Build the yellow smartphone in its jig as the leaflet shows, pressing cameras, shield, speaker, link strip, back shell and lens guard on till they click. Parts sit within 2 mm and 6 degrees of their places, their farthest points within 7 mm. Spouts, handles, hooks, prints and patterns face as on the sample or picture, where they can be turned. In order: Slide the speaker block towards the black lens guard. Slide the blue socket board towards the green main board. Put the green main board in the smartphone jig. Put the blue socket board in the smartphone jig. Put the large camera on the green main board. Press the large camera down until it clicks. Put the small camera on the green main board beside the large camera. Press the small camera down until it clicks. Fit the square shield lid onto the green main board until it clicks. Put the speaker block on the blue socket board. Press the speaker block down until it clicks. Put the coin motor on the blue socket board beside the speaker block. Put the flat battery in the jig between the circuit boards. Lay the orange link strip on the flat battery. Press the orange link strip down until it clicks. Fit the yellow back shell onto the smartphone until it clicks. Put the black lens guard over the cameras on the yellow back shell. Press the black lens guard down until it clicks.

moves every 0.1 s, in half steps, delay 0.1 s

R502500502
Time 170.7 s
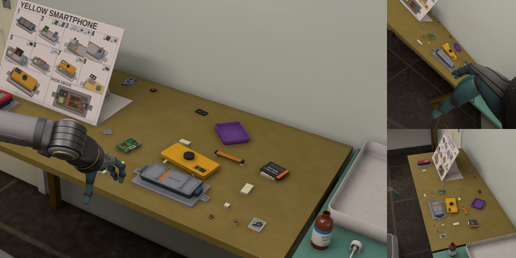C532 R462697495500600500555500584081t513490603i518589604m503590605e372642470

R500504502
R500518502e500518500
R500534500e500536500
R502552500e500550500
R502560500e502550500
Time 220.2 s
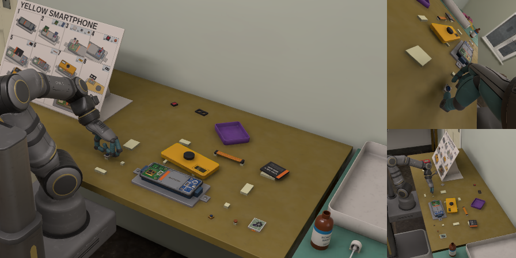C532 R450747596500600500585500447017t514519591i514560591m505536562e401667541

Rt500502499i500497499m500500499
R502500502t500501501i500500501m500500501
Rt500501500i500499500m500501500
Rt500500501i500501501m500500501
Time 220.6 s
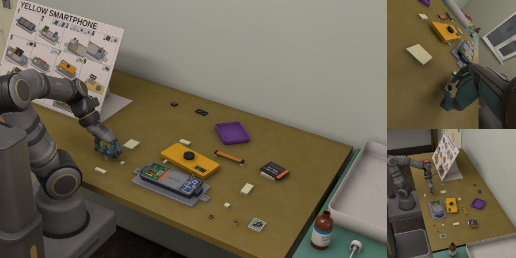C532 R451747596500600500585500447014t514521590i514558591m505537562e401667541

R502500500
Rt500502500i500498500
Rt501505500i501495500
hold
Ri501495500
Rt500502500i500495500
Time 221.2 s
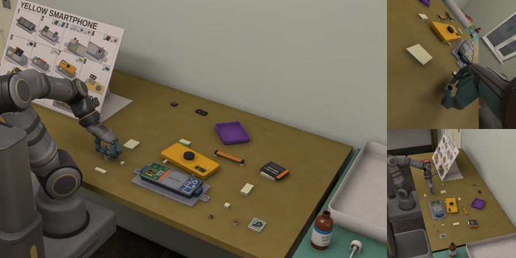C532 R451747596500600500585500447008t514525591i515554592m505536563e401667541

Ri500495500
Rt500502500i500495500
Rt500499500i500499500
Rt500501498i500498498m500500499
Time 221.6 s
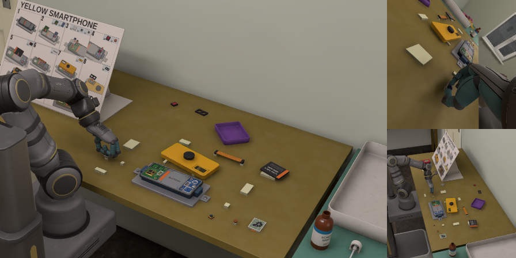C532 R451747596500600500585500447005t514526591i515550592m505536563e401667541

Rt501503498i501497498m500500497
hold
Rt501504499i501496499m500500497
Rm500500497
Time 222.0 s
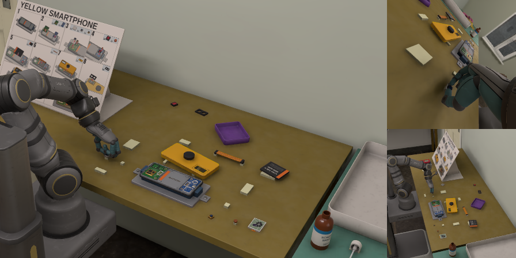C532 R451747596500600500585500447005t515525590i516549592m505537560e401667541

hold
Rt500505498i500496498m500500497
hold
hold
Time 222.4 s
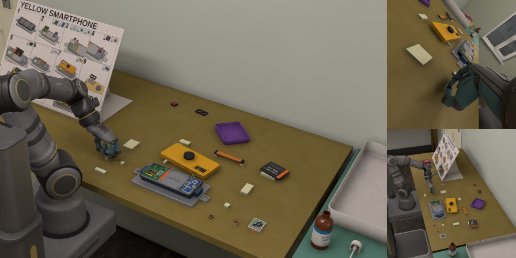C532 R451747596500600500585500447005t515525591i515549592m505537556e401667541

Rt500504498m500501498
R502498500
R502496500
R502492502
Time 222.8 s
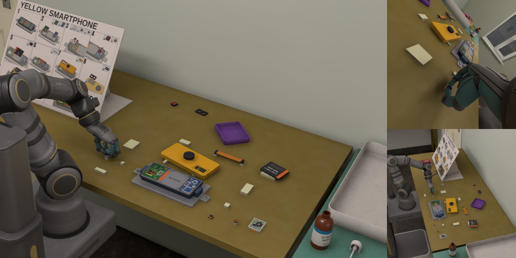C532 R451747596500600500585500447006t515525591i515549592m505538554e401667541

R502488502
R502482500500502500500
R510476497500512500500
R519470491498524500500
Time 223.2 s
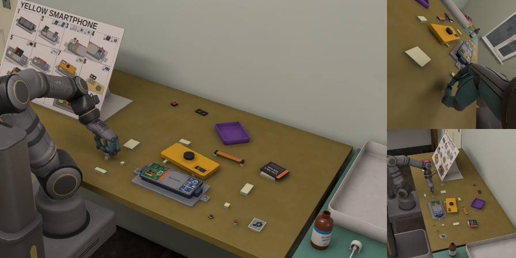C532 R451744596500600500584500445006t515525591i515549592m505538554e400667540

R536466485498544500500
R552468479500562500500
R561474473500576500500
R567482471500582500500
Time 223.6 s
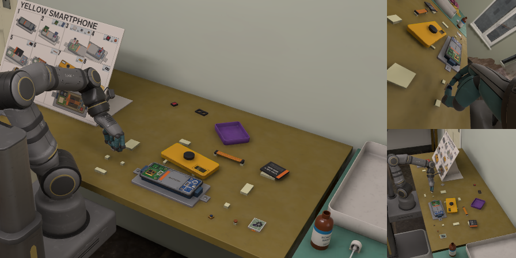C532 R459738592500600500560500420006t515525591i515549592m505538554e406665547

R566488469500584500500
R566494469500584500500
R566498469498584500500
R567502471498584500500
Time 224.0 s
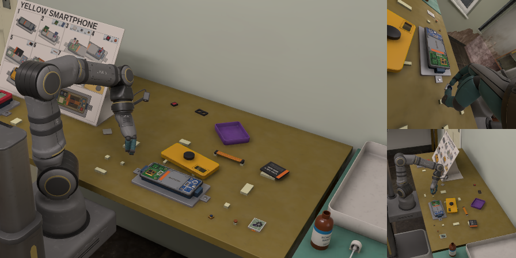C532 R471737587500600500510500401006t515525591i515549592m505538554e422662553

R567504471500586500500
R565508471500584500500
R557512474500574500500
R548516479498558498500
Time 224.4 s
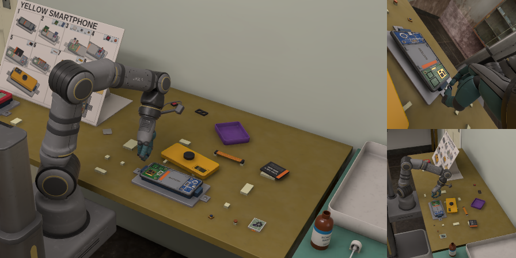C532 R482738581499600500459500409006t515525591i515549592m505538554e440664553

R529512488498536498500
R513506494
hold
hold
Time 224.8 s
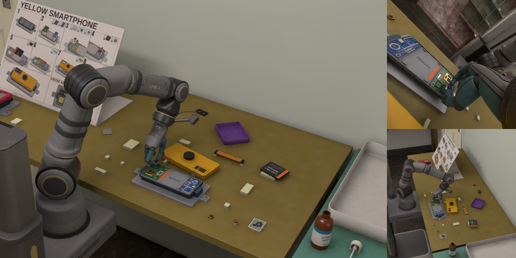C532 R486739580500600499444499417006t515525591i515549592m505538554e445666553

hold
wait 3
R500504502502498500500t500506498i501494497
R500510502502496500500t500507497i501493496m500500499
R500512502
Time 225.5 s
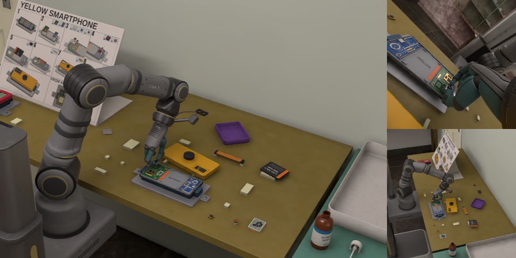C532 R486740580500600500446500416006t515525591i515549592m505538554e445666553

R500512500
R500512500
R500514500
hold
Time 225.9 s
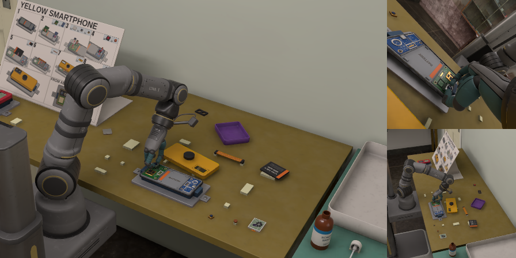C532 R486742580500600500446500416006t514525591i515549592m505538553e446666553

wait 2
R500502500t500504499i501496499
R500498502t500500501i500499500
Rt500499500i500501500
Rt500498500i500502500
